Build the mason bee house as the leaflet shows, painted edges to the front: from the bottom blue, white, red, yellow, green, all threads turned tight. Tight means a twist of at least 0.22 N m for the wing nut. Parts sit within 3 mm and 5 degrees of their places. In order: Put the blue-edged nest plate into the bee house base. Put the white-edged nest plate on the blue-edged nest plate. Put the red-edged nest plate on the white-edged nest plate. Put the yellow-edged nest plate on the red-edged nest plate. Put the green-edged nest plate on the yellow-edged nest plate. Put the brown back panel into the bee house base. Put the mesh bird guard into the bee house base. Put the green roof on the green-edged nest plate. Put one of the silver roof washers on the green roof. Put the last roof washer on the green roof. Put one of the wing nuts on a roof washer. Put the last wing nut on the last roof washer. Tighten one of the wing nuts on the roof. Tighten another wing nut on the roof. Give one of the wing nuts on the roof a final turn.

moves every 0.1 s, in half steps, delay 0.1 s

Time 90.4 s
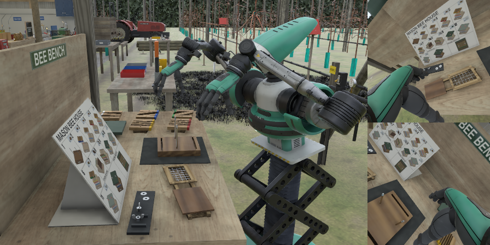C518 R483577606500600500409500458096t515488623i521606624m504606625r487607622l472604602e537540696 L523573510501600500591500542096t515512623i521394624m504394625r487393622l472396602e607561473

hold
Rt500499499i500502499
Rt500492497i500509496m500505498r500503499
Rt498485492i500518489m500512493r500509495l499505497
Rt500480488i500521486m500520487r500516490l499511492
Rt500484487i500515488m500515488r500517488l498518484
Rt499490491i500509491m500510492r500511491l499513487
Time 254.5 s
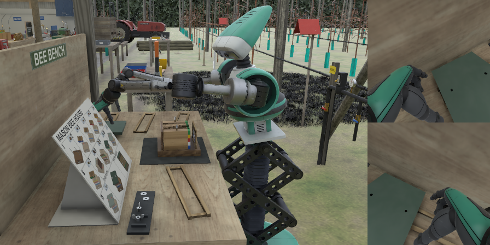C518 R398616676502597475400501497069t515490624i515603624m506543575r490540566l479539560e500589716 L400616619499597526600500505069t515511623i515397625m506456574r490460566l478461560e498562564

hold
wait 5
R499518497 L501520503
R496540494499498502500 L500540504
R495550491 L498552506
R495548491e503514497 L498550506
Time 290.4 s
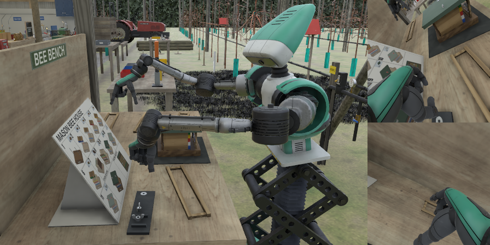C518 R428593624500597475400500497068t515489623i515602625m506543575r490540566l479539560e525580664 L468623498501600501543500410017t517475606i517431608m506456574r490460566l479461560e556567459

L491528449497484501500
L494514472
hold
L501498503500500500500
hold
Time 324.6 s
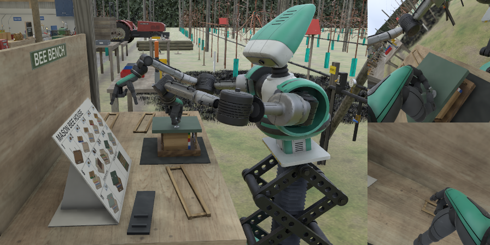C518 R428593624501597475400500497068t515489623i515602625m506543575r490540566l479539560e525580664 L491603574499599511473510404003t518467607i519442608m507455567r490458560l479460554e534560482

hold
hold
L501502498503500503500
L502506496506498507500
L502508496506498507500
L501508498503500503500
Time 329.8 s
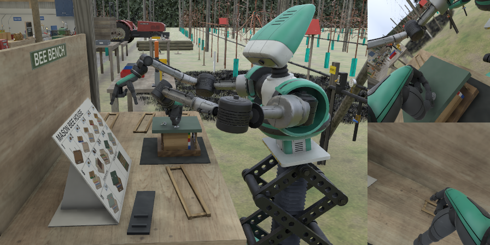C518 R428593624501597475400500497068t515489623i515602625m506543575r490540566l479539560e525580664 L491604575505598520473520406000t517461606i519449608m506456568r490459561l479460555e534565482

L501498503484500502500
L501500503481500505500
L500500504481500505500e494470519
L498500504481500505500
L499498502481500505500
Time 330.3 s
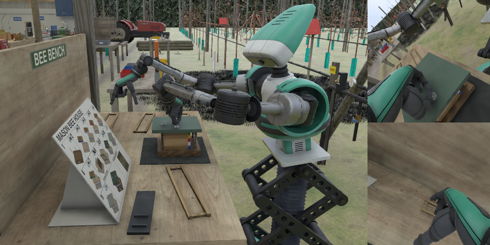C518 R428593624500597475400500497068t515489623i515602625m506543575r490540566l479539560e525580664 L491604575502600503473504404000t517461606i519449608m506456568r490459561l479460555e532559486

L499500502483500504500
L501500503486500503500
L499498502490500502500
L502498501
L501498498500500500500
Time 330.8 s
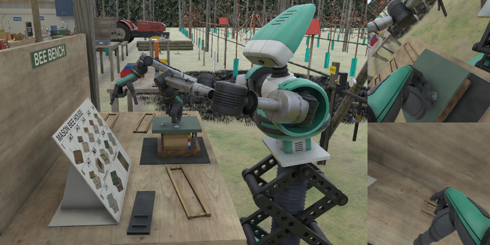C518 R428593624501597475400500497068t515489623i515602625m506543575r490540566l479539560e525580664 L491604575500600492473493404000t517461606i519449608m506456568r490459561l479460555e531555490

hold
hold
L499498497497500501500
L498496495497500503500
hold
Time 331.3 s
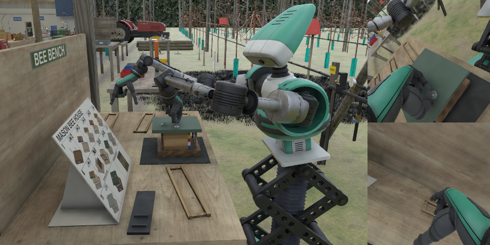C518 R428593624501597475400500497068t515489623i515602625m506543575r490540566l479539560e525580664 L490603575499600491473491404000t517461606i519449608m506456568r490459561l479460555e531555490

L501496498499500502500
hold
hold
L502500496
L501502492503500499500
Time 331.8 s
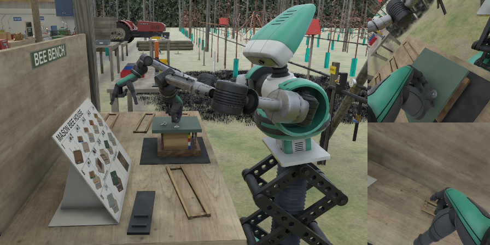C518 R428593624501597475400500497068t515489623i515602625m506543575r490540566l479539560e525580664 L490603574498600491473491404000t517461606i519449608m506456568r490459561l479460555e531555490

hold
hold
hold
hold
L495478502t500500499i500500499
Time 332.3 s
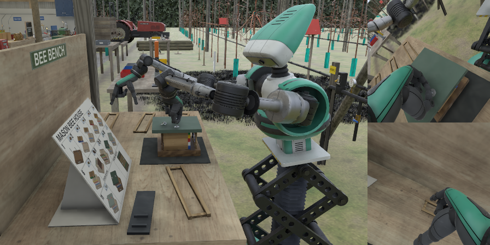C518 R428593624501597475400500497068t515489623i515602625m506543575r490540566l479539560e525580664 L491603573498600492473492404000t517461606i519449608m506456568r490459561l479460555e532555489

L487460505503500499500t500505500i499493500m500500502r500500502l500500501e500484511
L472464510507500499500t500511501i498485500r500501504l500500502e494490519
L458482513507500499500t500512502i498484501m500500502r500501505
L450490516508500497500t500509502m500500502r500500502l500500502
L454492518510500498500t500504500m500500502r500500502
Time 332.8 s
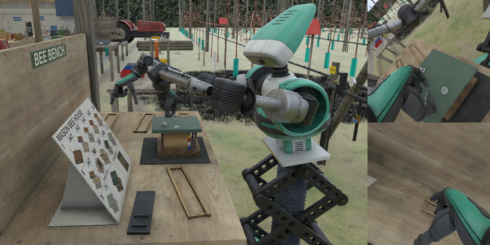C518 R428593624501597475400500497068t515489623i515602625m506543575r490540566l479539560e525580664 L482596576500600497473498404014t517473607i517433608m506456571r490460565l478460558e529555495

L472496510m500501503
Li500501499l500501501
L500498500m500500502
hold
L501498492500496500500l501500501
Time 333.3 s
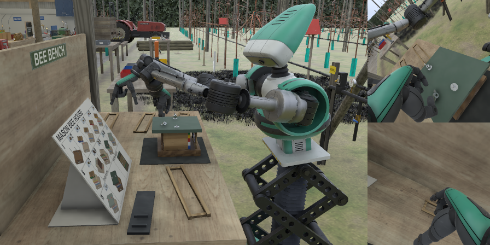C518 R428593624501597475400500497068t515489623i515602625m506543575r490540566l479539560e525580664 L478596578500600500473500404015t517474607i517432608m506456574r491460566l478461559e528556498

L508494449500478500500e528488438
L518488404500460500500e552480396
L524484380500452500500
L525484378500450500500
L523488382500450500500e586502404
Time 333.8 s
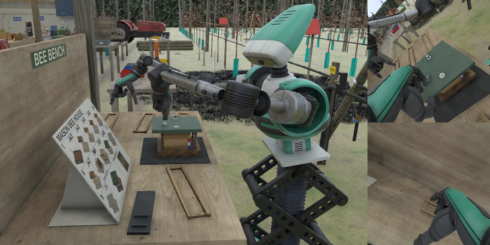C518 R428593624501597475400500497068t515489623i515602625m506543575r490540566l479539560e525580664 L482593554500600500507500400015t517474607i517432608m506456574r491460566l479461560e542554474

L522488384500452500500e591500417
L522486384498452499500e593504428
L523486382499450497500e593516437
L522486384501452498500e589522448
L521488392500454500500e580528460
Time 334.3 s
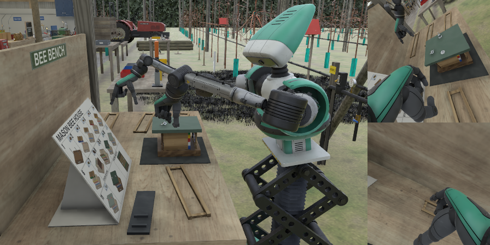C518 R428593624501597475400500497068t515489623i515602625m506543575r490540566l479539560e525580664 L489590523500600501551501414015t517474607i517432608m506456574r491460566l479461560e567557455

L515488411498462499500e563518474
L512494436498474499500
L506496466498486499500
hold
hold
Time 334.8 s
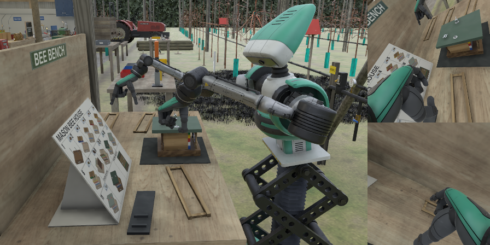C518 R428593624501597475400500497068t515489623i515602625m506543575r490540566l479539560e525580664 L491588508500600501568501427015t517474607i517432608m506456574r491460566l479461560e578561451

hold
R524490478493490497500t500509501i500494500
R548482457485480494500t500515501i500489500
R558478448483476493500t500514501i500488500
R558480448483476493500t500512500i500488500
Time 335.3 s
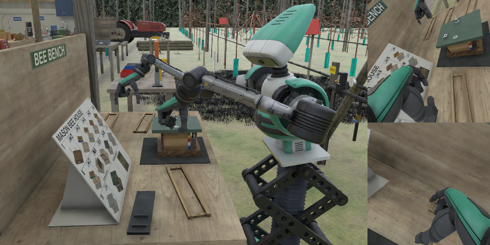C518 R436590616507594467401502485050t515502625i515592625m506543575r490540566l479539560e526582666 L491588508500600500568500427015t517474607i517432608m506456574r491460566l479461560e578560451

R558480448482476492500t500512500i500487500
R556480448482476490500t500512500i500487500
R556480448482476490500t500511500i500488500
R557482446482476492500t500509500i500488500
R557486446482476492500t500509500i500490500
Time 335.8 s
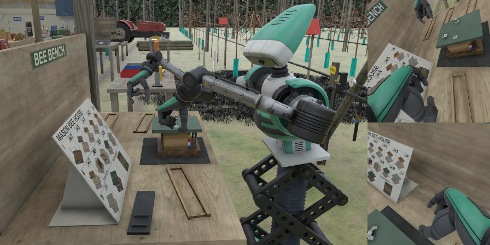C518 R452584602521587456407504464024t515519625i515572625m506543575r490540566l479539560e527587666 L491588508500600500568500427015t517474607i517432608m506456574r491460566l479461560e578560451

R557494446482476490500t500508500i500495500
R557504446482476490500t500503499i500496499l500500499
R557512446482476492500t501513497i502485496m500500497r500501498l500500498e508530497
R557518446482476492500t500501500i500499500m500500499r500501500l501500500
R556522448483476493500t501510498i501493498m500500499r500500498l501500499
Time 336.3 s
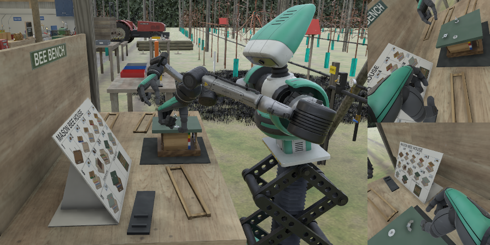C518 R468586587538577449418503443005t516531623i517559623m506543573r490540565l479539559e529594664 L491588508500600500568500427015t517474607i517432608m506456574r491460566l479461560e578560451

R553526451483478493500t499496501i498508502m500500502r500500501l500500501
R547528455485480494500
R529534471491488496500i499506502l500500501
R512534488494494498500
R503522499
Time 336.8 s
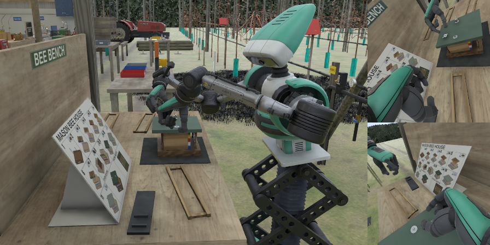C518 R479594577549570447427500432012t515528624i515566626m506543575r490540566l479539560e532603662 L491588508500600500568500427015t517474607i517432608m506456574r491460566l479461560e578560451

hold
hold
hold
R497512503500504500500
R495524507500510500500
R495530507
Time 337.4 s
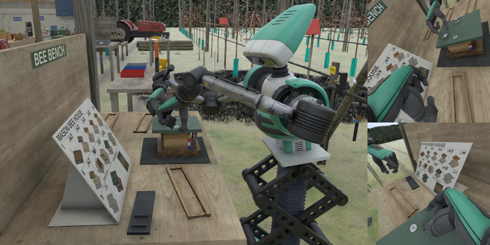C518 R478596577548569446425500433012t515527624i515566626m506543575r490540566l479539560e533605663 L491588508500600500568500427015t517474607i517432608m506456574r491460566l479461560e578560451

R498526504500504500500
R500520500
R500514500
hold
hold
